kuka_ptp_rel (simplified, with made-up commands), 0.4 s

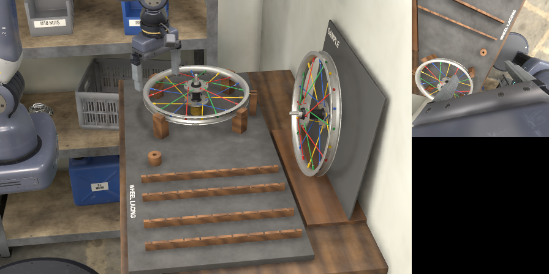R joints 8 17 86 0 77 48, 455 -53 285, -1 1 -100, -83 -56 0, 110. Torso joints 542. Base. Camera 334 -1432 1036, 14 82 -56, 98 -17 0

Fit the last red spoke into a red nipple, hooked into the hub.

END
